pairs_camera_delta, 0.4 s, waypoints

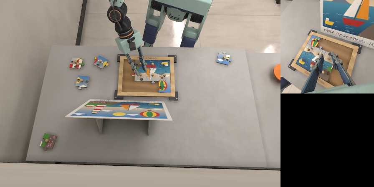R 1 -115 917, 31 69 65, -81 55 -20, 30. Base. Camera 895, -1 -35 -94

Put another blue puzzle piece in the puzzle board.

position x=+0 y=-11 z=-30 rotation rx=+0.1 ry=+0.0 rz=-0.1
